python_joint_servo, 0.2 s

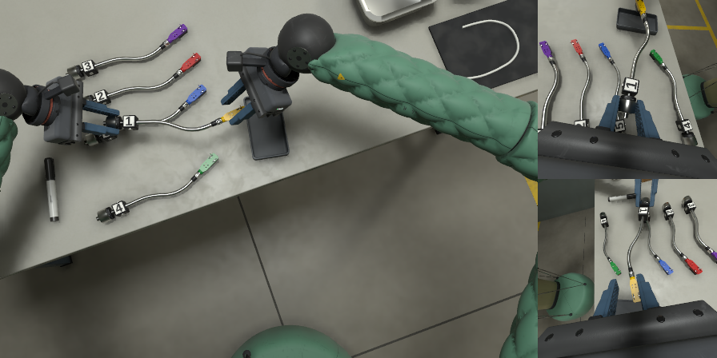R joints 101 38 -94 92 -50 65 -52, 820 -34 966, -13 64 -76, 99 17 -2, 31. L joints 73 42 -56 86 -72 91 -58, 863 202 919, -12 -60 -79, -98 19 0, 27. Torso joints 482. Camera 560 -40 1783, 14 -4 -99, -23 -97 0
right.servo_j([1.754, 0.671, -1.644, 1.614, -0.878, 1.136, -0.910])
right.gripper.move(0.031)
left.servo_j([1.275, 0.736, -0.986, 1.496, -1.250, 1.590, -1.007])
left.gripper.move(0.027)
torso.move(0.482)

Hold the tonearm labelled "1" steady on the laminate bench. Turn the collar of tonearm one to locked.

right.servo_j([1.818, 0.574, -1.720, 1.555, -0.933, 1.285, -0.912])
left.servo_j([1.233, 0.798, -0.981, 1.597, -1.277, 1.504, -0.899])
left.gripper.move(0.000)
